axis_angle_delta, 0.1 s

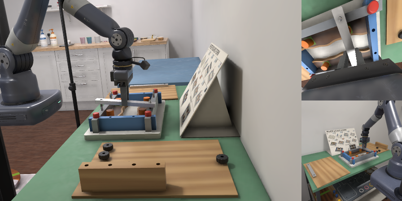R 522 -107 101, -4 3 -100, 0 -100 -3, 23. Base. Camera 723 -1046 379, -11 95 -28, 99 9 -7

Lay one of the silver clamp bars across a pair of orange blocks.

position: 0.0 0.0 -0.9; rotation: 0.90 -0.44 0.07 0.5; gripper: 0.0
base: 0.0 0.0 0.0
